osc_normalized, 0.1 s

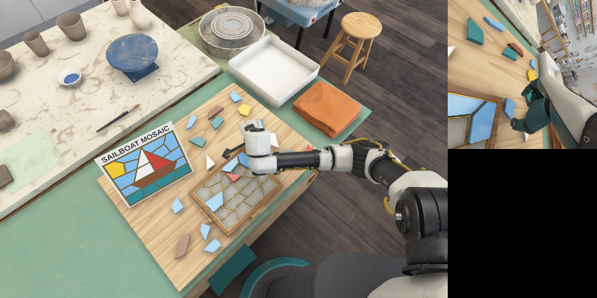R 310 -555 65, -24 -16 -96, 47 -88 2, 35, tips 15 12 124, 15 81 126, 7 44 74, -10 41 66, -22 40 59. Base. Camera 330 -31 924, 8 -48 -87, -99 -13 -1

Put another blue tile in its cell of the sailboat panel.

[0.001, -0.006, -0.001, 0.000, 0.000, 0.000, 0.27, 0.000, 0.000, 0.000, 0.000, 0.000, 0.000, 0.000, 0.000, 0.000, 0.000, 0.000, 0.000, 0.000, 0.000, 0.000, 0.000, 0.000, 0.000]
